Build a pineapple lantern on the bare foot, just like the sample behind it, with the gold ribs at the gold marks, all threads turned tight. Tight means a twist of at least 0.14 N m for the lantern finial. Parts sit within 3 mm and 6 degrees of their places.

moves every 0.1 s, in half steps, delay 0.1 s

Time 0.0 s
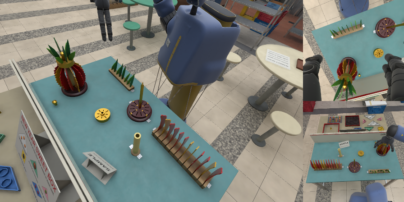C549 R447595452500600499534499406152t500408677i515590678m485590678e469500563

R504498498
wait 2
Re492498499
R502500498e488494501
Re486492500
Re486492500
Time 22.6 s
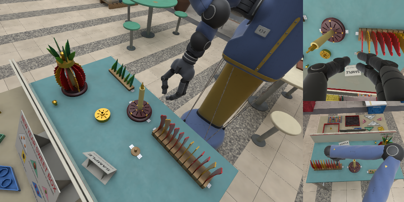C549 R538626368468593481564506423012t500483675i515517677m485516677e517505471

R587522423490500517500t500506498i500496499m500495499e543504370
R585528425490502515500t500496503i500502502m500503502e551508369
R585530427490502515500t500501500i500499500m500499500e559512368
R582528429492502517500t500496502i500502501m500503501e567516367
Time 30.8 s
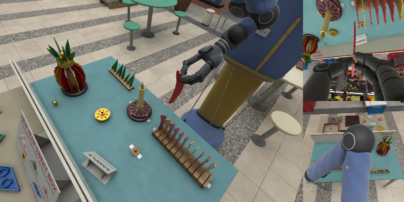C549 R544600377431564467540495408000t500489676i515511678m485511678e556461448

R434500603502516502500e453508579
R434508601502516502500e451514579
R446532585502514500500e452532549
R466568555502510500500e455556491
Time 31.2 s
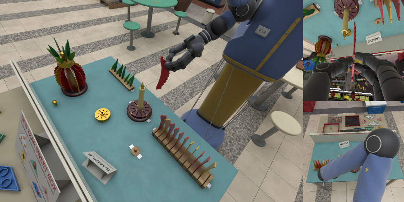C549 R529602399427564474530496405000t500489676i515511678m485511678e546462466

R485596525e463576437
R497610506e461596417
R504610498e454612424
R504608502e450622442
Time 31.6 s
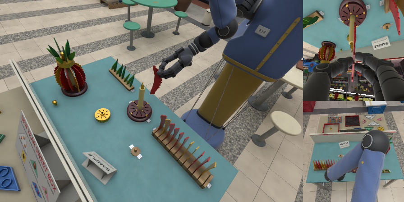C549 R525627404427564477527497404000t500489676i515511678m485510678e535482453

R498596504e454616463
R490584501e455604485
R486570496e460586502
R487558494e465574510
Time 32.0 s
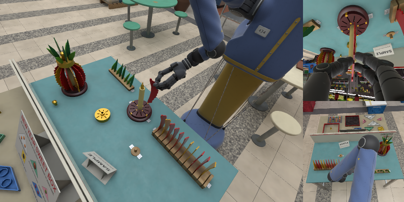C549 R523646404426564478527497404000t500489676i515511678m485510678e527503446

R489540495e472554515
R496518500
hold
hold
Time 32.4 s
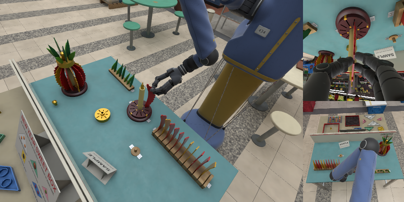C549 R520652404426564477527497404000t500489676i515511678m485510678e525509446

hold
hold
hold
hold
R506498499
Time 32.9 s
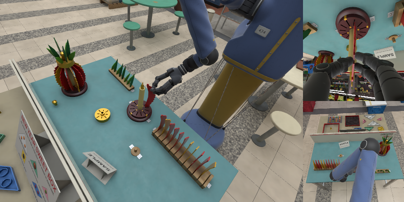C549 R521652404426564477527497404000t500489676i515511678m485510678e524509447

hold
hold
hold
R504500500500504500500
R504504502500508500500
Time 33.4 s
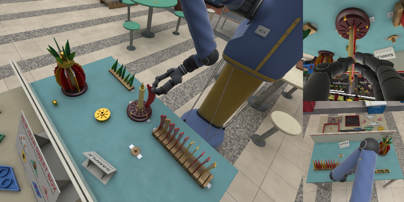C549 R521652404426564477527497404000t500489676i515511678m485510678e525510446

R504504502
R504502500
R504502500
hold
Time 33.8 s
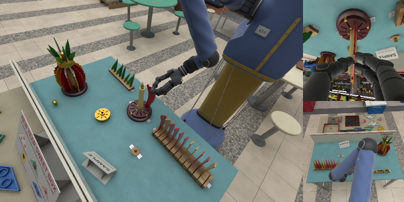C549 R521653404426564480524497403000t500489676i515511678m485510678e525511444

R504502500
R504502500
R504502500
R504502500
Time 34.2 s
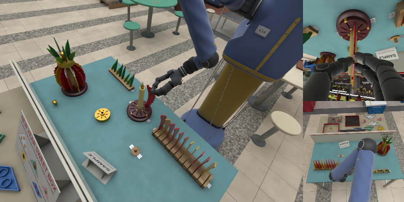C549 R521654404426564480524497403000t500489676i515511678m485510678e525512443

hold
hold
hold
R502504498
R502510496502500500500
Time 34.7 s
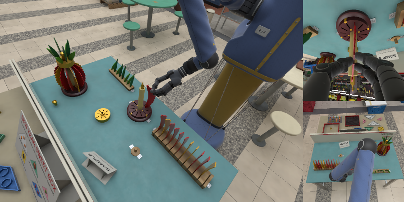C549 R521655404426564480524497403000t500489676i515511678m485510678e525512443

R503512494504500498500t500508497i500490496m500489495
R503510494
R502508498
R504506500
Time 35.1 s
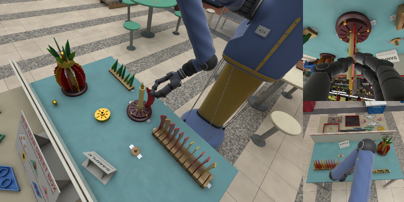C549 R521658403426565481524498403000t500489676i515511678m485510678e525515442

hold
hold
hold
Rt500495500i500504500m500504500
Rt500496499
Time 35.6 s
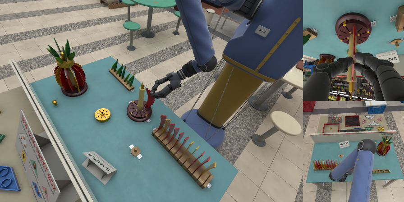C549 R521659403426565481524498403000t500489676i515511678m485510678e525516442

Rt500496499
Rt500496500i500504500m500504500
Rt500498500i500501500m500502500
Rt500500501m500501500
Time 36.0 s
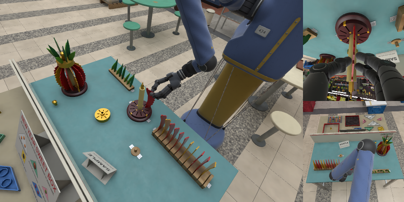C549 R521659403426565481524498403010t500483676i515515678m485515678e525516442

hold
Rm500499501
Rm500499500
Rm500499500
hold
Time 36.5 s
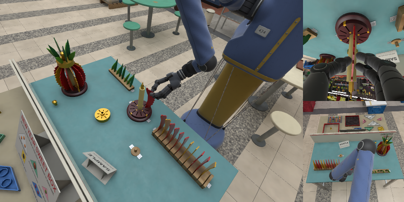C549 R521659403426565481524498403008t500484677i515515678m485515678e525516442

hold
R518484504t500498500i500502500m500502500
R532472506
R541462494498492500500t500498500
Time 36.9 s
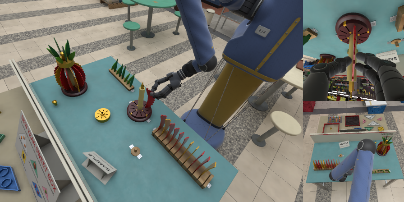C549 R523657403426565481524498403010t500483677i515516678m485515678e526514440

R538460480496484500500e511460505
R536472466494474499500e495466530
R537486454492466497500e468496567
R538496452490462497500e442516608
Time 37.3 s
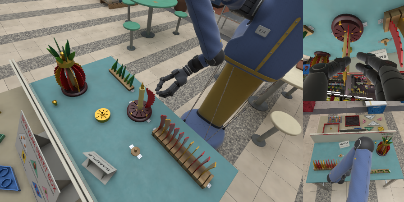C549 R530651398430565469537495407012t500482677i515517678m485517678e527508444

R531496455490466497500e431530633
R529496461490470497500e431538647
R528496465492474495500
R528494465492474495500
